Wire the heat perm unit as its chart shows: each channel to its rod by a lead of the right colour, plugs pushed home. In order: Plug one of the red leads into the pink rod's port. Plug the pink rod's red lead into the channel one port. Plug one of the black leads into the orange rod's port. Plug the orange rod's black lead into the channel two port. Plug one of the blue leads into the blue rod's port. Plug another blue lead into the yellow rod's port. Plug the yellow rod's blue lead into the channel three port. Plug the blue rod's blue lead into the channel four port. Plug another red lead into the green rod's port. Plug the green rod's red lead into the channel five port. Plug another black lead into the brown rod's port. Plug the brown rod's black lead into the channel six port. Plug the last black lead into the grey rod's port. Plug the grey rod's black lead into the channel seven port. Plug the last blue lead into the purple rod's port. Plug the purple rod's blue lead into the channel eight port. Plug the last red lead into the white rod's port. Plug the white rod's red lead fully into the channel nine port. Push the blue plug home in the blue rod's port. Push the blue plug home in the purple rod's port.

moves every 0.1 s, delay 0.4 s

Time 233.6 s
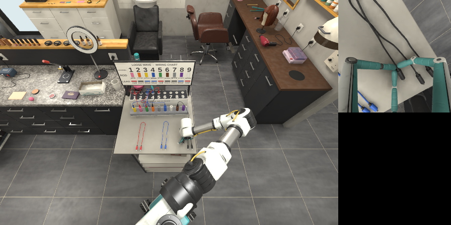C558 R527796368500600500536500407007t500498667i512508668m488507668e593663343 E458557

R500496499t500505497i493495496m504498498
R500484500t500508495i489493493m508496495
R499471504503500500500t500510494i487492492m510495494
R498461514509500501500t500508495i489492493m509495495
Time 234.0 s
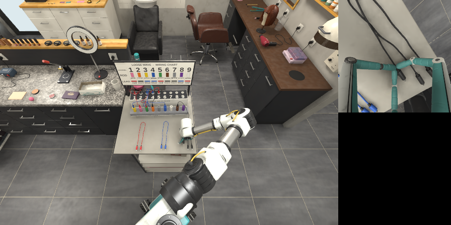C558 R527796368500600500536500407002t500498666i509506667m493504665e593663343 E458557

R498458525515499501500
R497456535519499502500
R495456540522498502500t500508495e512484488
R495455543523499502500
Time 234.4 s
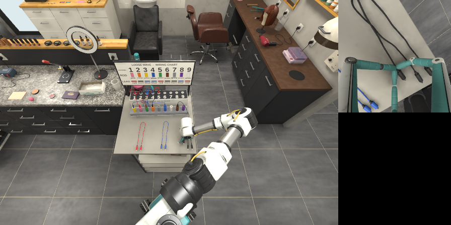C558 R527792368500600501536501407000t500499665i508507666m493504665e594661342 E458557

R495455543523499502500i489492493
R495455544522499502500
R495455544522499501500
R496455545520499501500i489492494
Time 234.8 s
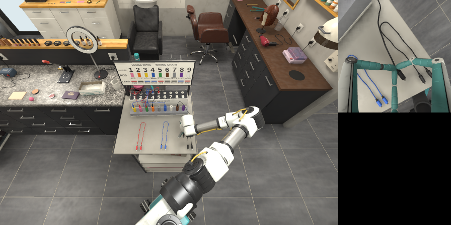C558 R526777380498598520537520409000t500499665i508506666m493504665e597654338 E458557

R496455546519499501500
R496456546517499501500
R495458546516499501500
R492460549516499501500
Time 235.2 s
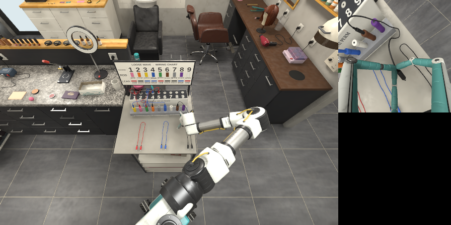C557 R524762398496589545538543418000t500499665i508506666m493504665e600650336 E458557

R488465551516499501500
R482474553517499501500
R477483554516500501500
R472492553516500501500t500509495
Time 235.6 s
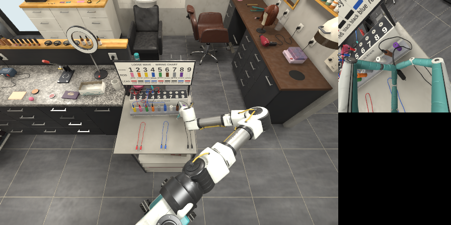C558 R523746415495578562538559429000t500499665i508506666m493503665e600649335 E458557

R469497553515499501500t500510494i487491492m511494494
R468501552514499500500t500511493i486490491m513493492e468535526
R467502552512499500500t500512492i485489490m514492491e464533526
R467503551511500500500e461532525
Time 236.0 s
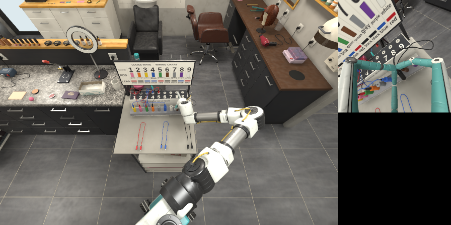C557 R518736434493565575538572441000t500499665i508506666m493503665e597654339 E458557

R467505551510500501500e459532523
R467508549509500501500e457532521
R469511545508500500500i485490490
R471516536506499500500
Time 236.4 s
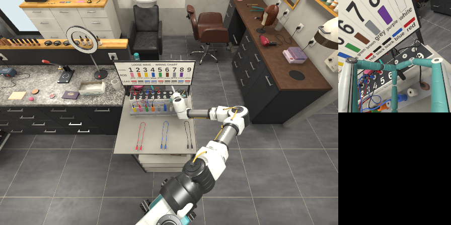C558 R507736454492553585538580454000t500500665i507506666m493503665e586666348 E458557

R476520526504500500500
R482520515
R488517508t500509495i488491493m511494494
R494510503t500508496i490492494m509495495
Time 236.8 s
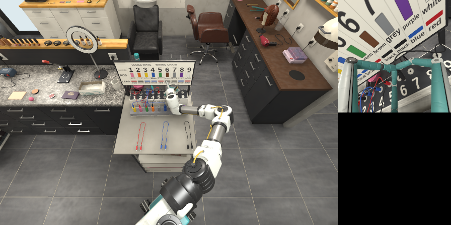C558 R496738471492544590537585462000t500500665i507506666m493503665e572677356 E458557

hold
Ri489492494
hold
hold
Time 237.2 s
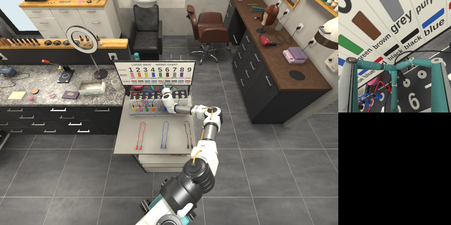C558 R489745479492541591537586465000t500500665i507506666m493503665e561684358 E458557

R500500496i489492493
R500503494
R499505495
R498505498
R497505500
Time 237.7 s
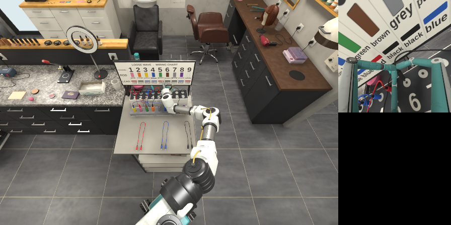C558 R489746480492541591537586465000t500500666i507506667m493503666e560685359 E458557

R497506501
R498506501
R498506500
R498503498500500501500
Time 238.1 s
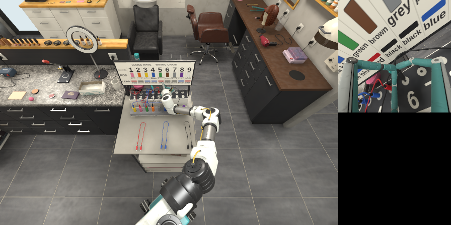C558 R488748479492541591537586465000t500500666i508506667m493503666e560686358 E458557

R498500495500501502500
R498498492500501503500t500509494i488492493m511495494
R498498491500501503500t500511493i486491491m512494492
R497498491500501504500t500512492i485490490m513493491
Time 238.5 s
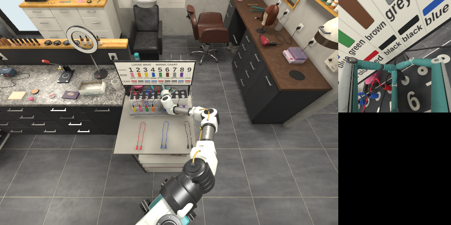C558 R488751480492541591537586465000t500500666i508506667m493503666e558688358 E458557

R497498491500501504500t500513492i484489490m514493491
R497499491500502504500
R498500491
R498504493500501502500
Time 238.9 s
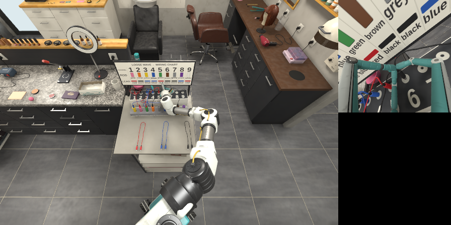C558 R487751479492541591535587464000t500500666i508506667m494503666e558688358 E458557

R499508495
R499512497
R500515498
R499516498
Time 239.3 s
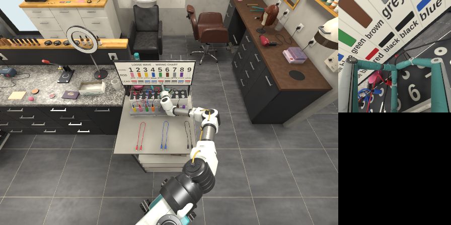C558 R486750476492540591530588464000t500500666i507506667m494503666e559688358 E458557

R500516498
R500512497i484491489
hold
R500509497
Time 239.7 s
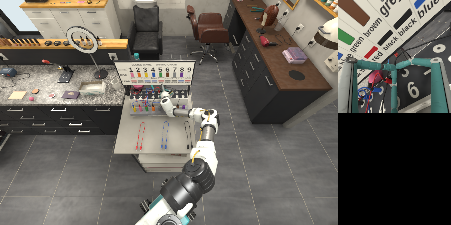C557 R486752477491540591529589464000t500499666i507504667m494502666e559689359 E458557

R499506498
R499503499
R499500499
hold
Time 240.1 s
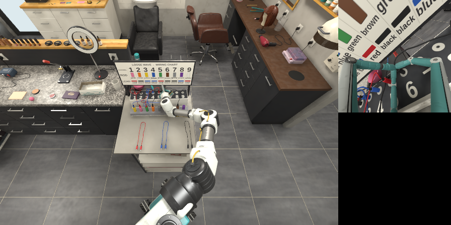C557 R486753477492540591529589464000t500498666i507503667m494501666e558690360 E458557

hold
hold
R499501497
hold
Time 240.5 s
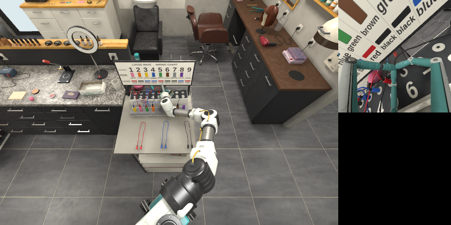C557 R487753477491541591529588463000t500498666i507504667m494501666e559690359 E458557

Rt500513492
R500500498t500506495i490494493m509497494
R500499498t500493499i500500498m498503499
Rt500484501i508504500m491507501
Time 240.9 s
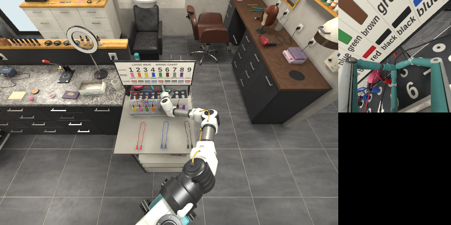C557 R486753476491541591529588463000t500499666i507504667m494502666e559690358 E458557

R500497497t500483502i509506501m490508502
R501496495t500486503i507506502
R501496492t500497501i502502501
R501496489
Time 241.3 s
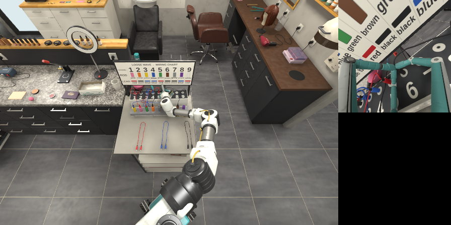C558 R486753476491541591529588463002t500495665i509504666m493502665e559690358 E458557

R501495486t500503500
R501491484
R502487482
R502482476499500500500
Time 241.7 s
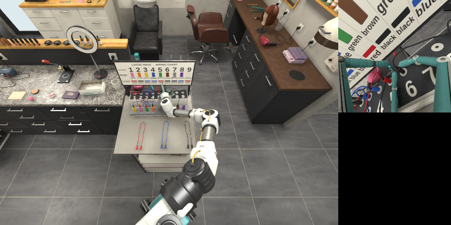C558 R487753474491540591529588463026t500480668i517510668m484509667e560689357 E458557

R505479470497500499500
R507475459495500499500
R510472451492501498500
R511471444490501497500
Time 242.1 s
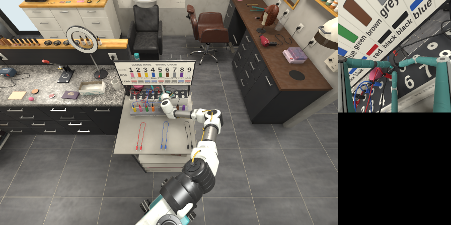C558 R487750469491540591529588464024t500482668i516510668m484509667e563688357 E458557

R513472441489501497500
R514478440489500497500
R517484439489500497500
R519494439489500497500
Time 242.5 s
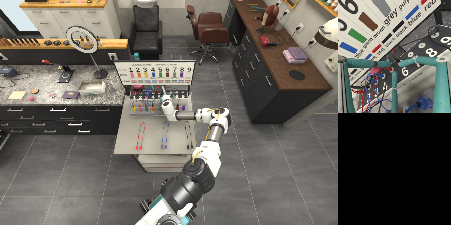C558 R490742456492546588530585458024t500482668i516510668m484509667e572681355 E458557

R521503439489501497500
R523514441490501498500
R524520443491501498500
R525524444491500498500
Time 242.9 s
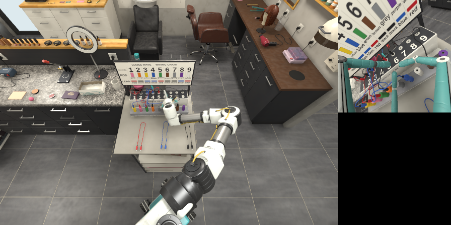C558 R495736435494557582533578447024t500482668i516510668m484509667e582671351 E458557

R525525444491500498500
R525526445491500498500
R526527446490501497500
R528530449489501497500
